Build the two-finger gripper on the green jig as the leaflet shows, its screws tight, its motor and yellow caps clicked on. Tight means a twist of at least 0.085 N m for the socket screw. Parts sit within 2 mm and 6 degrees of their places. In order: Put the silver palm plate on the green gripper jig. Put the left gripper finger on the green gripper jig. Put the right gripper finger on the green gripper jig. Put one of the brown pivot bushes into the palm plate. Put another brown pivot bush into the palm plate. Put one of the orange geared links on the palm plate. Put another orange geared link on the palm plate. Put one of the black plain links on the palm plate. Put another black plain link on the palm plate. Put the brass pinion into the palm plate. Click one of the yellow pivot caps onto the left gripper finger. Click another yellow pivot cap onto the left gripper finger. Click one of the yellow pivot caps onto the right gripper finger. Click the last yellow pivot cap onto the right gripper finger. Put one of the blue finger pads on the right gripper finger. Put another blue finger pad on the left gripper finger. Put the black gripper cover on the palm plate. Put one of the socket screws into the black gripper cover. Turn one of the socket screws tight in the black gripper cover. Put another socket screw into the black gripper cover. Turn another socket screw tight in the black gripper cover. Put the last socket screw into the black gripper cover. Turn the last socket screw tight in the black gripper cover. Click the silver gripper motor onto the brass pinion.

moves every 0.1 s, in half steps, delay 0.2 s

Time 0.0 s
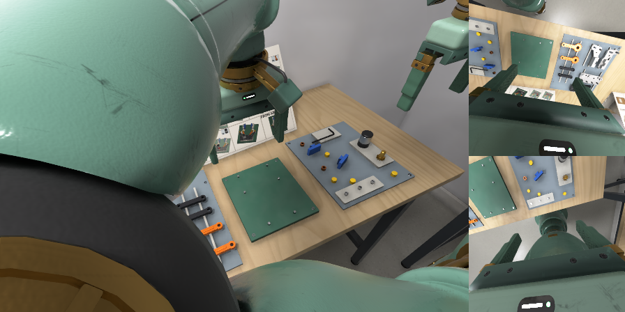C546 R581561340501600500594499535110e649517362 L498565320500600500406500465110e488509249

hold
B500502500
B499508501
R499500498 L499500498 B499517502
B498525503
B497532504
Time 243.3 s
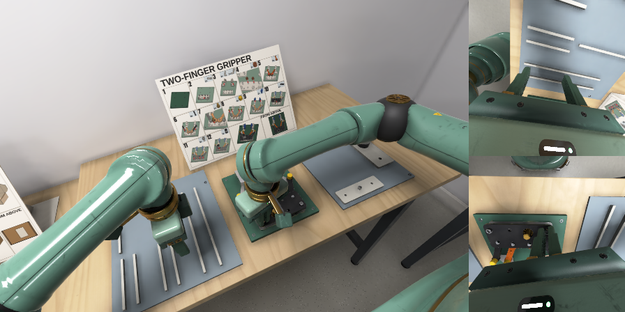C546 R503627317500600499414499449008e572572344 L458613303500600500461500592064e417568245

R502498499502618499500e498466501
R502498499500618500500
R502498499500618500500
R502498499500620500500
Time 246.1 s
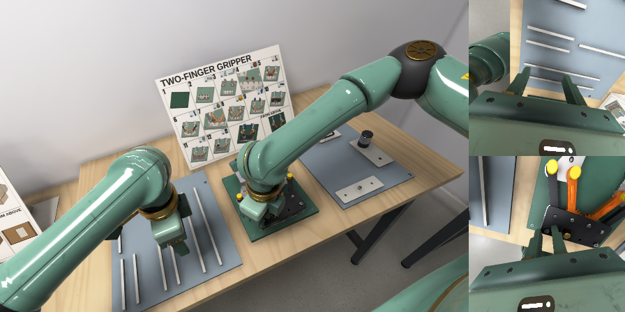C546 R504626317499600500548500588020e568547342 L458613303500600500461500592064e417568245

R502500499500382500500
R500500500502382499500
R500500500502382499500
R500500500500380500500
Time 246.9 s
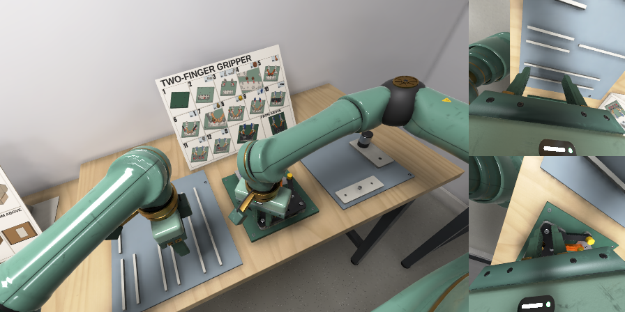C546 R504626317499600499405500530020e571564345 L458613303500600500461500592064e417568245

R500500500500382500500
R500500500500380500500e499542492
R500500500501382502500
R500502500501382502500
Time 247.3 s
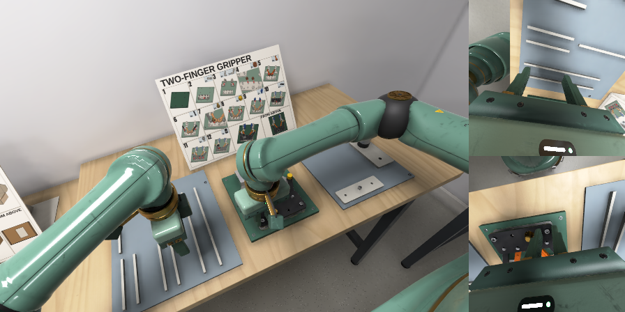C546 R504627317500600498416499446020e572572344 L458613303500600500461500592064e417568245

R501502497500382500500
R501500497502380499500
R500500500500380500500e497538486
R500500500500380500500
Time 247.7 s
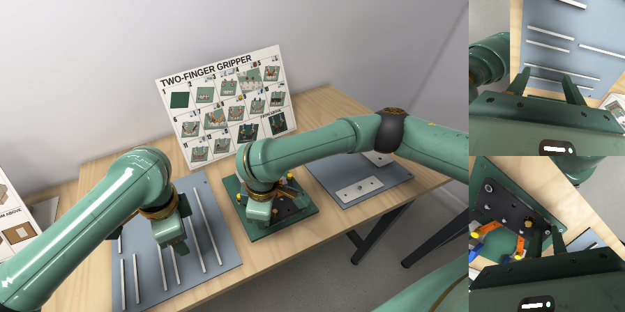C546 R504627317501600499488499401020e571580342 L458613303500600500461500592064e417568245

R502500499500408500500
R501500497500454500500
hold
hold
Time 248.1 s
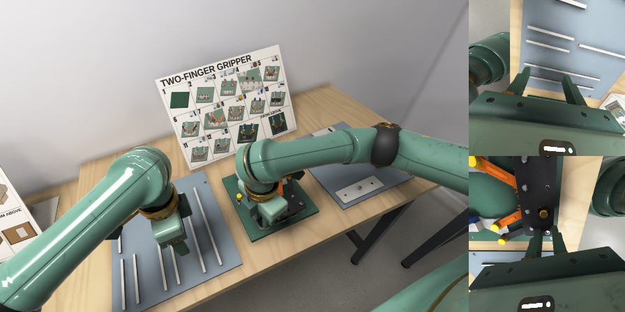C546 R503627317501600500564499424020e571587339 L458613303500600500461500592064e417568245

hold
R502498499500500500480
hold
hold
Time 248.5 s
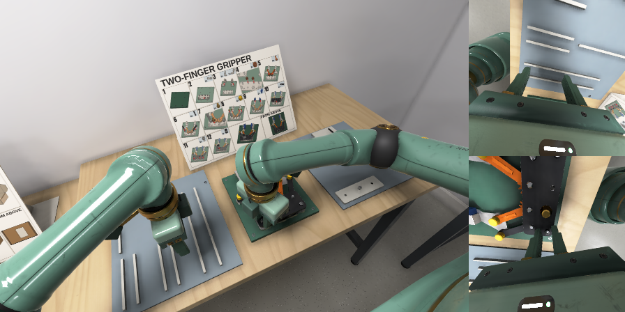C546 R503627317501600500568499427020e571588339 L458613303500600500461500592064e417568245

hold
R500498500500528500500
R500498500500574500500e501482508
R500498500502606499500
R500498500502618499500
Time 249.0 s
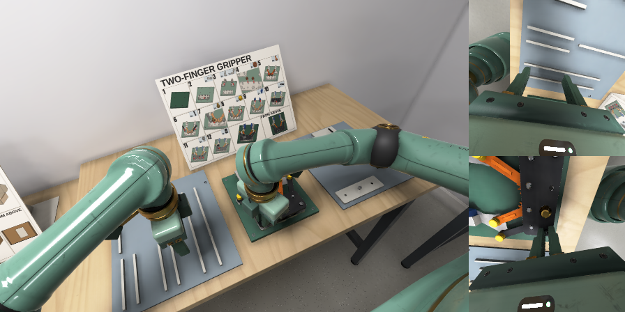C546 R504627317501600500563499422009e571587339 L458613303500600500461500592064e417568245

R500498500500620500500
R500498500501620502500e505468511
R500498500503618501500
R502498499502620499500
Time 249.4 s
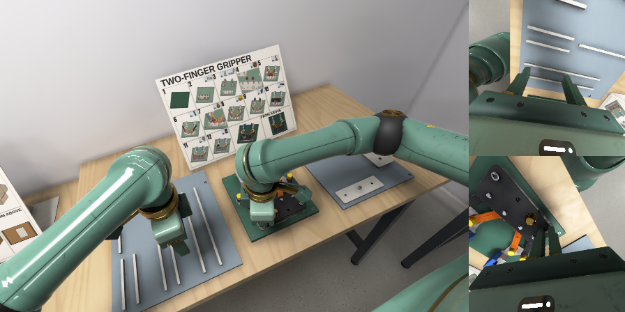C546 R504627317501600499485499401009e571579342 L458613303500600500461500592064e417568245

R502498499500620500500
R502498499500618500500
R502498499500618500500e500466504
R500498500500618500500
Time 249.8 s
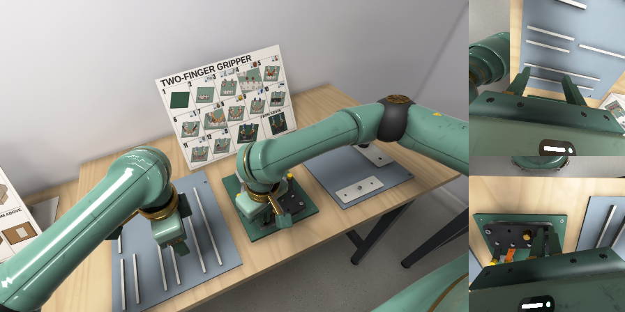C546 R504627317500600499414499449009e572572344 L458613303500600500461500592064e417568245

R500498500500618500500
R502498499500620500500
R502498499500618500500
R502498499500620500500
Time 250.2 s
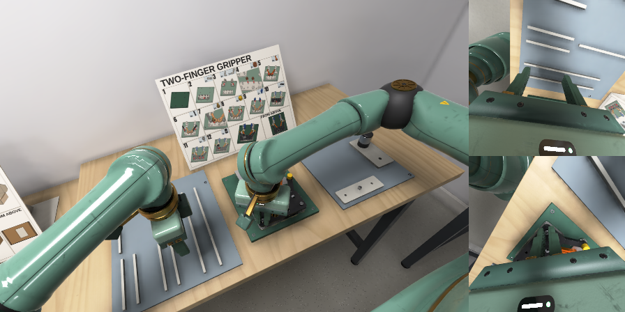C546 R504627317499600499406499534009e571564345 L458613303500600500461500592064e417568245

R501498497500620500500
R501498497499620498500
R501496497497618499500
R501496497498620501500e493468492
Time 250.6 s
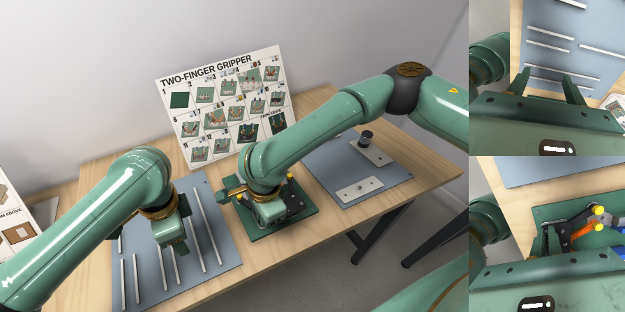C546 R504627317499600501467499594008e570555344 L458613303500600500461500592064e417568245

R501496497501620502500
R501496497500620500500
R501496497498620501500
R499496498498618501500
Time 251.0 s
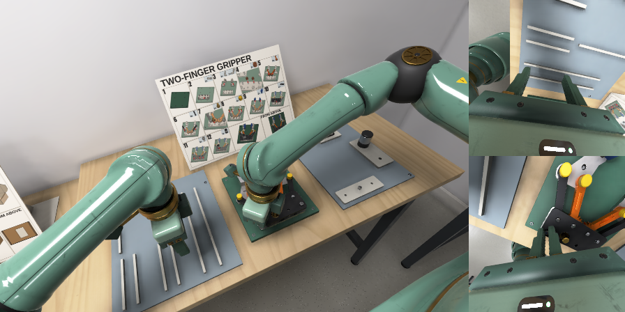C546 R504627317500600501551499586009e568547342 L458613303500600500461500592064e417568245

R499496498500622500500
R500496500500622500500
R500496500500594500500
R500496500500546500500
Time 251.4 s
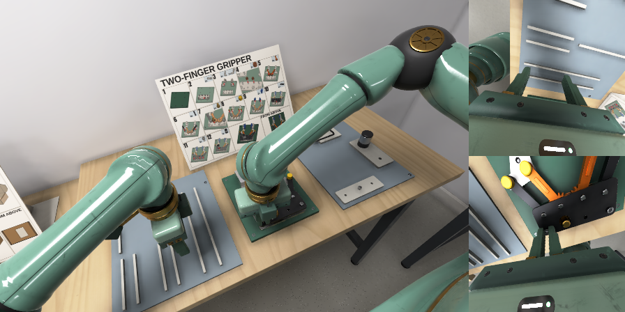C546 R504627317501600500599499515009e565538338 L458613303500600500461500592064e417568245

R502498499500512500514
R502498499501502502512
hold
hold
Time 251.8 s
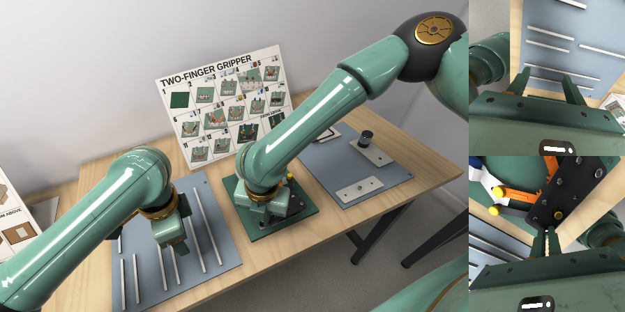C546 R504627317501600500596499472017e563534335 L458613303500600500461500592064e417568245

hold
hold
R500480500
R502462499500496500500
R512456502502482499500
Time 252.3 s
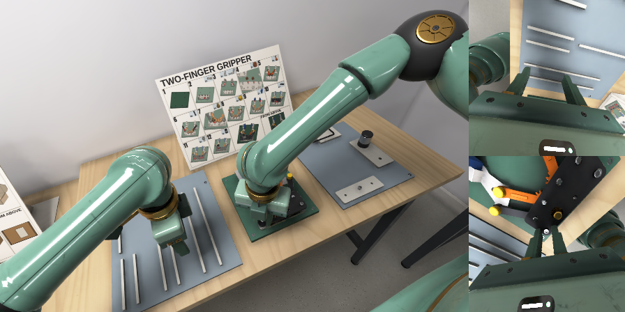C546 R504627317500600500596500472020e564534335 L458613303500600500461500592064e417568245

R525460507502462499500
R540478514499438498500
R551494518499422498500
R555504519500414500500
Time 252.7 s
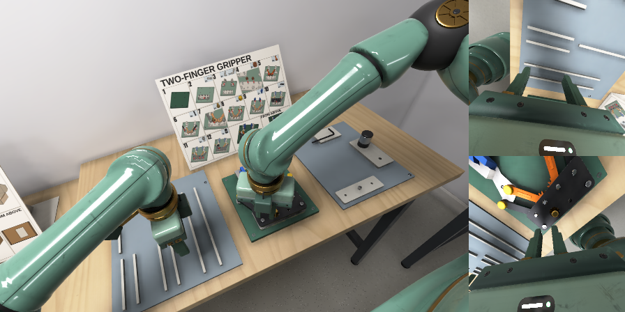C546 R506619318500600501599500486020e568530336 L458613303500600500461500592064e417568245

R558508520502410499500
R557508518502408499500
R558508520501408497500
R558508520501410497500
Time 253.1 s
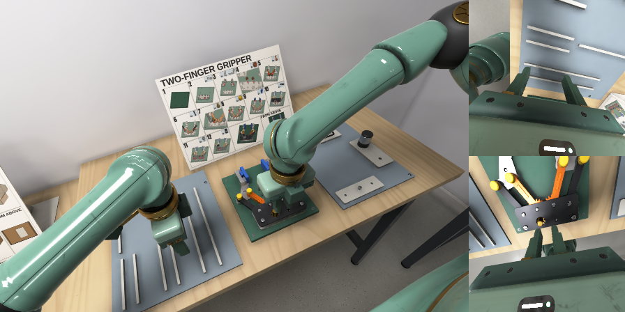C546 R517619322500600501589500546020e581535344 L458613303500600500461500592064e417568245

R558508520499408498500
R558508520499408498500
R558508520502410499500
R557508518502410499500
